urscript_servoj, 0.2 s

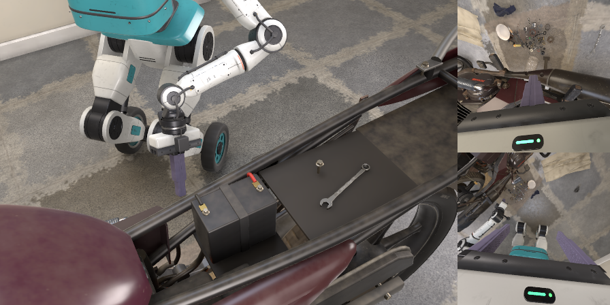R joints 151 2 -115 70 -27 97 -122, 372 11 1042, 0 0 -100, 0 -100 0, 128. L joints 5 45 -42 109 9 -69 106, 421 302 459, 44 16 -88, -76 59 -28, 0. Torso joints 153. Camera 1054 698 1354, -65 -25 -72, -31 95 -5
servoj([2.6340, 0.0390, -2.0049, 1.2278, -0.4765, 1.7008, -2.1301]) # right
rq_move(0) # right
servoj([0.0849, 0.7938, -0.7331, 1.9013, 0.1655, -1.2084, 1.8530]) # left
rq_move(255) # left
set_torso([0.153])

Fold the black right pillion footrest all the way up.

servoj([0.0348, 0.8450, -0.7524, 1.8577, 0.0942, -1.1908, 1.8234]) # left
